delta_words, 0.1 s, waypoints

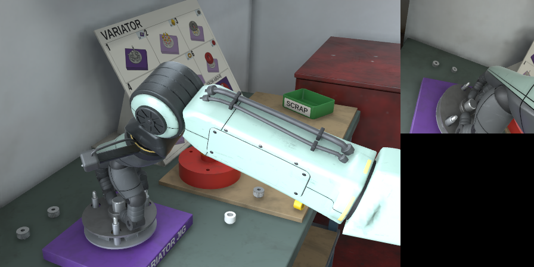R -123 427 601, -1 100 1, -54 -2 84, 15, tips 22 32 128, 23 80 129, 8 53 87, -13 48 78. Camera 1278, 0 43 90, 100 0 0

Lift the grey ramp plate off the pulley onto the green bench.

R left 1 down 1 near 1 ccw 1 close 15t502515495i503486494m500500496r500500496
